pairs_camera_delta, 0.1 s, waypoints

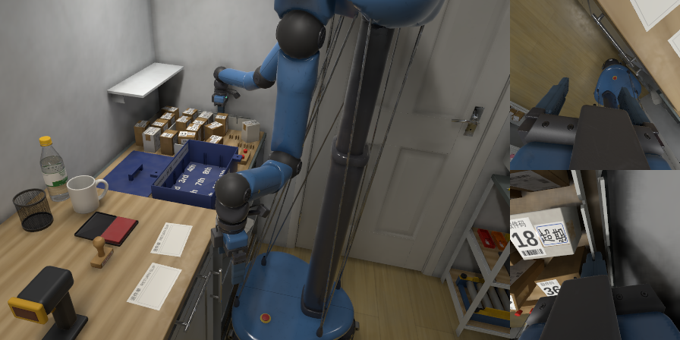R -177 -278 1856, -6 85 53, 20 -51 84, 3. L -61 231 885, -6 84 53, -38 -51 77, 94. Base. Camera 1639, 6 -84 -53

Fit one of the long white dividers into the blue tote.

R: position x=+1 y=-13 z=-8 rotation rx=+0.4 ry=-0.2 rz=-0.4 grip=-3 | L: position x=+0 y=+0 z=+0 | base forward=+0 left=+0 turn_left=+0.0
